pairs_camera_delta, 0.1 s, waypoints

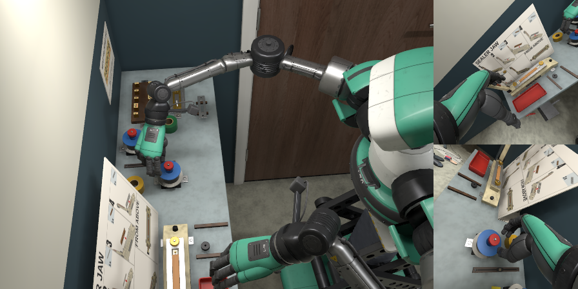R -166 60 1253, 0 61 79, -24 77 -60, 32, tips 16 24 124, 24 71 126, 6 70 125, -10 40 66, -21 39 59. L 59 243 844, 0 61 79, 100 0 -1, 96, tips 15 12 123, 21 -106 124, 4 -106 125, -13 -107 122, -28 -104 102. Camera 1115, 0 -61 -79

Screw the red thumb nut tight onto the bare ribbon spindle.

R: position x=+35 y=+12 z=-9 rotation rx=+0.3 ry=-0.4 rz=+0.5 grip=-1 thumb thumb_x=+0 thumb_y=+0 thumb_z=+0 index index_x=+0 index_y=-1 index_z=+0 middle middle_x=+0 middle_y=+1 middle_z=+0 ring ring_x=+0 ring_y=+0 ring_z=+0 little little_x=+0 little_y=+0 little_z=+0 | L: position x=+2 y=-2 z=+1 rotation rx=+0.0 ry=-0.4 rz=-0.3
